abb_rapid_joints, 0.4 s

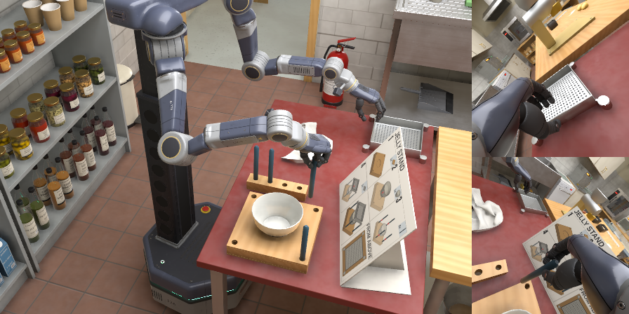R joints 47 51 -58 83 71 -75 -38, 553 -172 213, 6 10 -99, 56 82 12, 7, tips 15 37 124, 24 59 125, 6 58 125, -10 41 57, -21 40 52. L joints 42 19 -36 82 6 -45 7, 593 315 84, 26 5 -97, -95 -18 -26, 32, tips 15 -23 124, 21 -71 125, 5 -70 125, -12 -71 121, -28 -73 109. Torso joints 730. Base. Camera 916 -1296 1205, -37 67 -64, 88 48 0
T_ROB_R: MoveAbsJ [46.6,51.1,-58.0,82.9,71.4,-74.7,-38.0], vmax, fine, tool0;
T_ROB_R: g_MoveTo 7.0;
T_ROB_R: Set_thumb [15.4,36.5,123.8];
T_ROB_R: Set_index [24.4,59.3,125.1];
T_ROB_R: Set_middle [6.2,57.8,125.0];
T_ROB_R: Set_ring [-9.6,41.1,56.9];
T_ROB_R: Set_little [-21.4,40.3,51.9];
T_ROB_L: MoveAbsJ [42.0,18.7,-36.2,81.6,5.6,-44.6,6.9], vmax, fine, tool0;
T_ROB_L: g_MoveTo 32.1;
T_ROB_L: Set_thumb [14.8,-23.3,124.2];
T_ROB_L: Set_index [21.0,-70.6,125.3];
T_ROB_L: Set_middle [4.6,-70.2,125.0];
T_ROB_L: Set_ring [-12.4,-70.9,121.4];
T_ROB_L: Set_little [-27.6,-72.9,109.4];
Set_torso [729.9];
Set_base [0.0,0.0,0.0];

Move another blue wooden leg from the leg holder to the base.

T_ROB_R: MoveAbsJ [43.8,52.4,-56.6,74.5,72.9,-72.3,-43.8], vmax, fine, tool0;
T_ROB_R: g_MoveTo 0.0;
T_ROB_R: Set_thumb [16.3,51.4,118.8];
T_ROB_R: Set_index [22.6,51.5,122.4];
T_ROB_R: Set_middle [5.8,50.7,121.9];
T_ROB_R: Set_ring [-10.4,42.8,55.7];
T_ROB_R: Set_little [-21.5,41.7,51.1];
T_ROB_L: MoveAbsJ [42.1,18.6,-36.2,81.6,5.7,-44.6,6.8], vmax, fine, tool0;
T_ROB_L: g_MoveTo 31.8;
T_ROB_L: Set_thumb [14.9,-23.7,124.1];
T_ROB_L: Set_index [21.0,-71.1,125.5];
T_ROB_L: Set_ring [-12.3,-70.5,121.4];
T_ROB_L: Set_little [-27.6,-72.4,109.3];
